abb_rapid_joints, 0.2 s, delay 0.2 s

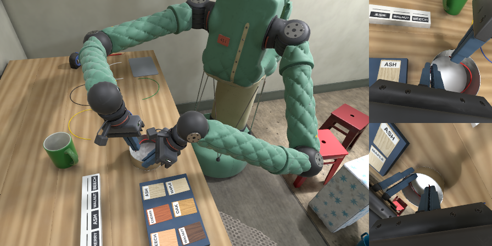R joints 83 26 -76 84 -82 95 35, 846 -10 863, -18 23 -96, 37 -88 -28, 2. L joints 55 30 -44 103 -117 78 0, 865 50 843, 39 -52 -76, -80 -60 0, 5. Torso joints 489. Camera 1189 359 1445, -63 -36 -69, -54 84 6
T_ROB_R: MoveAbsJ [83.0,26.0,-75.8,83.7,-81.7,94.5,34.9], vmax, fine, tool0;
T_ROB_R: g_MoveTo 1.8;
T_ROB_L: MoveAbsJ [54.9,30.2,-44.2,102.5,-117.4,78.3,-0.5], vmax, fine, tool0;
T_ROB_L: g_MoveTo 4.8;
Set_torso [489.2];

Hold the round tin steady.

T_ROB_R: MoveAbsJ [81.7,25.5,-77.5,85.2,-85.3,92.9,30.1], vmax, fine, tool0;
T_ROB_R: g_MoveTo 2.6;
T_ROB_L: MoveAbsJ [54.8,30.1,-44.3,102.5,-117.5,78.3,-0.5], vmax, fine, tool0;
T_ROB_L: g_MoveTo 4.4;
